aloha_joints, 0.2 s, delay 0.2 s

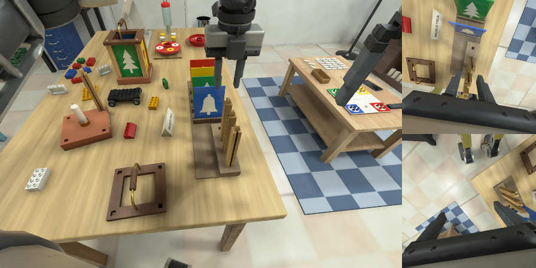R joints 126 46 -98 111 -60 98 -115, 365 -171 1111, 0 0 -100, 0 100 0, 110. L joints 108 17 -101 75 -72 89 76, 506 67 1016, 0 0 -100, 35 -94 -1, 36. Torso joints 387. Base. Head 16 48. Camera 116 21 1258, 64 18 -74, 28 -96 0
[1.878, 0.304, -1.769, 1.303, -1.261, 1.558, 1.320, 0.32, 2.200, 0.797, -1.709, 1.930, -1.050, 1.713, -2.002, 1.00, 0.387, 0.000, 0.000, 0.000, 0.279, 0.838]

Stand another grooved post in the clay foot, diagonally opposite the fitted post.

[1.847, 0.290, -1.782, 1.315, -1.284, 1.513, 1.369, 0.32, 2.200, 0.798, -1.708, 1.931, -1.050, 1.713, -2.002, 1.00, 0.387, 0.000, 0.000, 0.000, 0.279, 0.837]
